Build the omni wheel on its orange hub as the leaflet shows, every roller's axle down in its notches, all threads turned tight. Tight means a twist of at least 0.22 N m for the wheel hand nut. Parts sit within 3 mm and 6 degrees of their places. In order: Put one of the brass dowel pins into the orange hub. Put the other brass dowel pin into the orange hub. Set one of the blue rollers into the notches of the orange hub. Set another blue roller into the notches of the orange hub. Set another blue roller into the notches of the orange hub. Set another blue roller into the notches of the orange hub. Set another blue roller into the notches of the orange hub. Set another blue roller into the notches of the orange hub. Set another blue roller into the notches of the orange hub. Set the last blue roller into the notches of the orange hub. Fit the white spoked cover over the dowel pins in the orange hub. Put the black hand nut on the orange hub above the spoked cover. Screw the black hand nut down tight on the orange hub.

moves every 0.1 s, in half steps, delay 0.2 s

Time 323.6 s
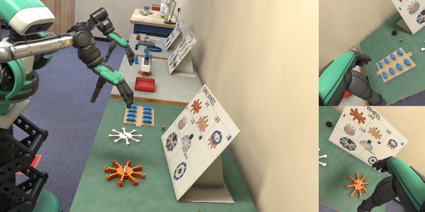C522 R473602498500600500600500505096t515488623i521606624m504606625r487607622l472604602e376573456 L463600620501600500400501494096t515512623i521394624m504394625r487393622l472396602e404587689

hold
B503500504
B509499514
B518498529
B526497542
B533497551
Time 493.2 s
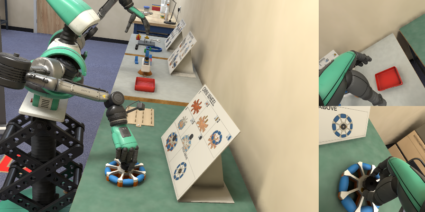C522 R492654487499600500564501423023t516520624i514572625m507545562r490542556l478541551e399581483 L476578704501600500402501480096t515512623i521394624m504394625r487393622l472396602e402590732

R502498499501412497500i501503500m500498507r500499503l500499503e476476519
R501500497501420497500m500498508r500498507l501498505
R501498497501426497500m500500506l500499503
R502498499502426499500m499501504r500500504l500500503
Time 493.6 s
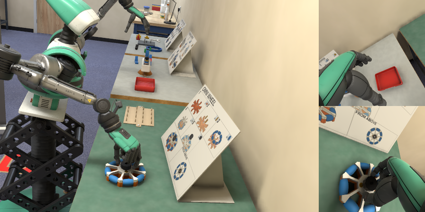C522 R492654487499600499597501477028t515517624i515576625m507543568r490542559l478541554e389577488 L476578704501600500402501480096t515512623i521394624m504394625r487393622l472396602e402590732

R502498499502418499500m499501503r500500502l500500502
R501500502502412499500r500500502
R501500502502402499500m500500501l501500501
R500500500500394500500l501500501
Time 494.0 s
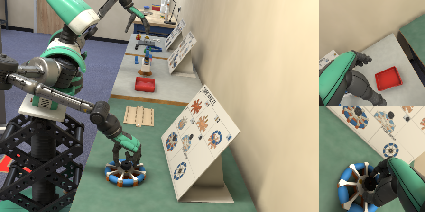C522 R492654487499600500596501529028t515517624i515576625m506544574r490541565l478540558e388584486 L476578704501600500402501480096t515512623i521394624m504394625r487393622l472396602e402590732

R500498500500388500500
R500500500500386500500t500501500
R499500498500388500500l500499501
R499502498501388502500
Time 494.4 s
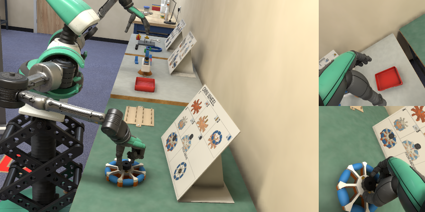C522 R492654487500600500552500585028t515517624i515576625m506544574r490540566l479540559e399596480 L476578704501600500402501480096t515512623i521394624m504394625r487393622l472396602e402590732

R499502498499388503500
R499502498498392501500
R499500498498426501500
hold
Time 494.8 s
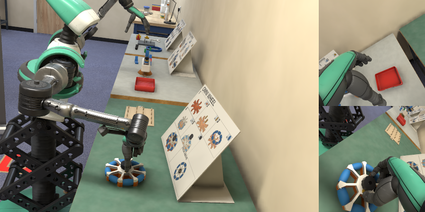C522 R492654487501600501478499598028t515518624i515576625m506544574r490540566l478539560e418599478 L476578704501600500402501480096t515512623i521394624m504394625r487393622l472396602e402590732

hold
hold
R500500500498500501500
R500500500t500505500i500496500
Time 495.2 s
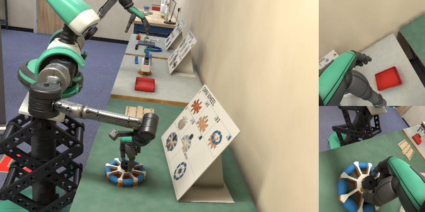C522 R492654487500600500456500590027t515518624i515576625m506544574r490540566l478539560e425600479 L476578704501600500402501480096t515512623i521394624m504394625r487393622l472396602e402590732

hold
R497498499i500496500
Rt500503500i500496500
Rt500503500i500496500
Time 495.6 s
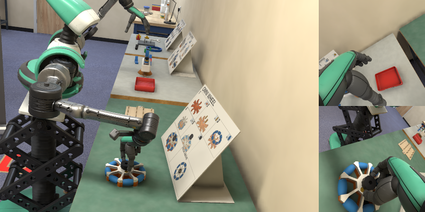C522 R492654487500600500456500590022t515522624i515573625m506544574r490540566l478539560e425600479 L476578704501600500402501480096t515512623i521394624m504394625r487393622l472396602e402590732

R500502500498504501500t500504499
R500506500498514501500t502517496i502483496m500500498r500500498l501501498
R500508500500526500500t503530490i504470490m500500497r500500497
R498508501500546500500t504534487i505466486m500500497l501501497
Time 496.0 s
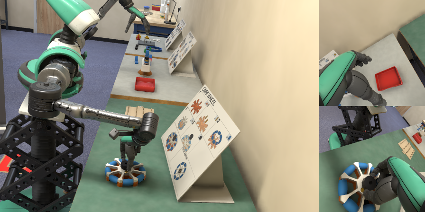C522 R492654487500600499458501591020t515523624i515572625m506544574r490540566l478539560e425600479 L476578704501600500402501480096t515512623i521394624m504394625r487393622l472396602e402590732

R500508500500574500500t504535487i505465486m500500497r500500497e438500497
R500508500500596500500i505466486m500500497r500500497l501500498e421496499
R500510500502606499500m500500497l500500498
R500510500500606500500m500500497r500500497l500500498
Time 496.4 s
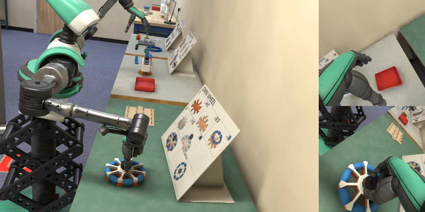C522 R491654487499600499495501600018t514524624i515570625m506544570r490540562l479540556e418599478 L476578704501600500402501480096t515512623i521394624m504394625r487393622l472396602e402590732

R501512502500606500500
R501512502500608500500t507535486m500500497r500501497l500501498
R500514500502608499500
R502514499502602499500i503467487m500500497r500501498l500501498
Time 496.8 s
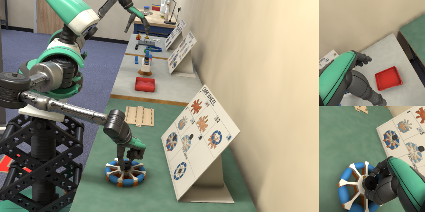C522 R491654487499600499563502578018t512524624i517569625m506544567r490540559l479540554e401596480 L476578704501600500402501480096t515512623i521394624m504394625r487393622l472396602e402590732

R502516499500592500500e466434526
R500516500498582501500
R501516502500568500500t509536487m500501499r500501499l500501499
R501518502500552500500
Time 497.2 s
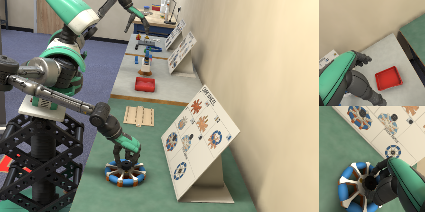C522 R491654486499600499598501522017t512524624i519569625m506544563r490541557l478541552e389585485 L476578704501600500402501480096t515512623i521394624m504394625r487393622l472396602e402590732

R501518502500544500500
R501518502501540502500t506535487i502467486r500501499
R501518502501540502500
R500518500501540502500
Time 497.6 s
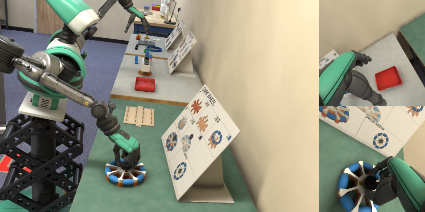C522 R491654487500600499599500485018t513524624i519569625m506545563r490542556l478542551e391571489 L476578704501600500402501480096t515512623i521394624m504394625r487393622l472396602e402590732

R499518498501540502500
R501518497501540502500
R501516497501540502500
R498516496500540500500
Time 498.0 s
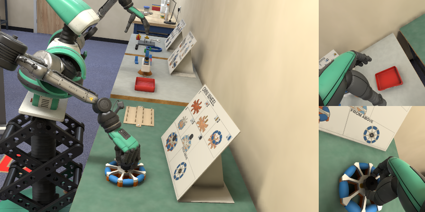C522 R492654487500600499592500460018t511524624i515569624m506545563r490543556l478542551e393569490 L476578705501600500402501480096t515512623i521394624m504394625r487393622l472396602e402590732

R498516496500540500500
R498516496501542502500e521524483
R498516496501542502500
R498516496499542503500
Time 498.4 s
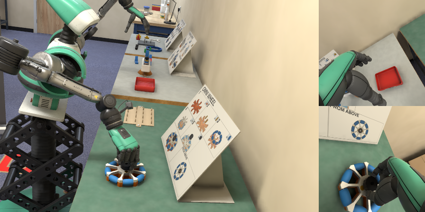C522 R492654487501600499578499437018t509524623i515569624m506545563r490543556l478542551e394572488 L476578705501600500402501480096t515512623i521394624m504394625r487393622l472396602e402590732

R496516496499542503500
R496516497501542502500
R496516497501542502500t514535487i505468487
R496516497501542502500
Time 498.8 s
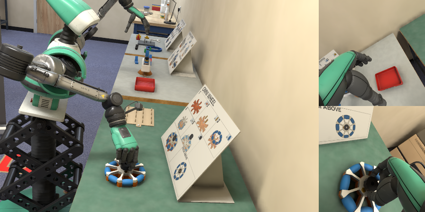C522 R492655487501600499558499419017t505524623i516569624m506545563r490543556l478542551e399576485 L476578704501600500402501480096t515512623i521394624m504394625r487393622l472396602e402590732

R495516498502542504500t518535487
R495516498502542504500
R496514500502530504500t521535487
R498514501501516502500
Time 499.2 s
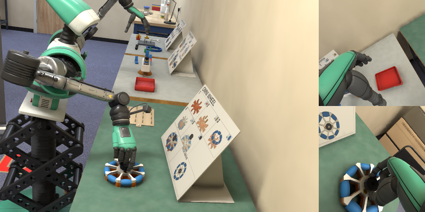C522 R492655487501600499534499406016t502525622i518568624m506545563r490543556l478542551e406579483 L476578704501600500402501480096t515512623i521394624m504394625r487393622l472396602e402590732

Rt523536487
hold
hold
R497514499t516525494i501479493
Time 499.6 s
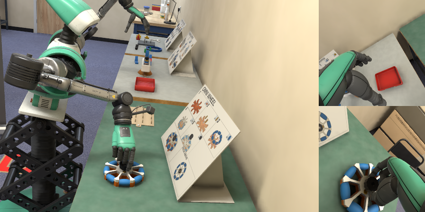C522 R492655487501600499526499403016t502525622i518568624m506545563r490543556l478542551e409580482 L476578704501600500402501480096t515512623i521394624m504394625r487393622l472396602e402590732

R497512499t504506500i500495499
R498510501t500499500i500501500
Ri500501500
R500504500t501498500i500501500
R498498501t501498500i500502501
R498482501t504491501i499508501m500499503r500499502l500499501
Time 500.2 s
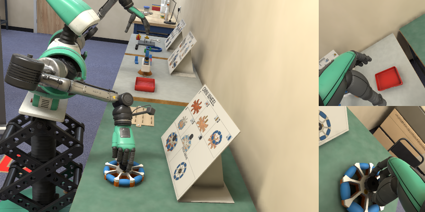C522 R492655487500600499525499403020t501523622i518570624m506545563r490543556l478542551e409581482 L476578704501600500402501480096t515512623i521394624m504394625r487393622l472396602e402590732

R500460500t509486501i498517500m500499507r500497503l501498504
R500430500t510484501i498519500m500498507r500498506l500499503
R500406500t507488501i498514500m500500506r500499504l501498505
R500392500t505493501i499505500m500500505l500500503e486502503
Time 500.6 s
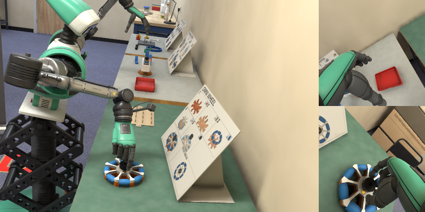C522 R491650487500600500524500403037t508512623i517583625m506543568r490541558l478541553e408580482 L476578704501600500402501480096t515512623i521394624m504394625r487393622l472396602e402590732

R501396502i499500500r500500502l500500503
R501416502t502500500r500500502l500500502
R500442500r500500502
R500470500r500500502
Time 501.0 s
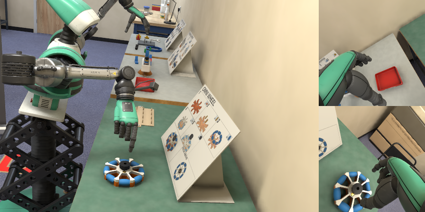C522 R492630487500600500524500403050t514502624i515591625m506543573r490540562l478540557e404580482 L476578704501600500402501480096t515512623i521394624m504394625r487393622l472396602e402590732

Rm500500501r500500502l501500501
Rr500500502
hold
Rl500499501
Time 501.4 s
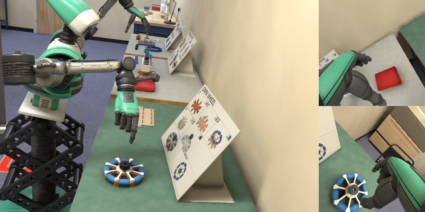C522 R492624487500600500524500403049t515503624i515591625m506543574r490540565l479540559e404580482 L476578704501600500402501480096t515512623i521394624m504394625r487393622l472396602e402590732

hold
hold
hold
hold
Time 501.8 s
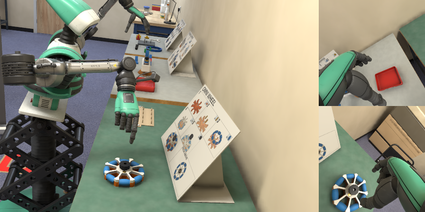C522 R492624487500600500524500403049t515503624i515591625m506543574r490540566l479539560e405580482 L476578704501600500402501480096t515512623i521394624m504394625r487393622l472396602e402590732

hold
hold
hold
hold
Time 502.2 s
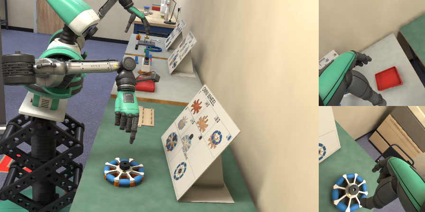C522 R492624487500600500524500403049t515503624i515591625m506543574r490540566l479539560e405580482 L476578704501600500402501480096t515512623i521394624m504394625r487393622l472396602e402590732

done
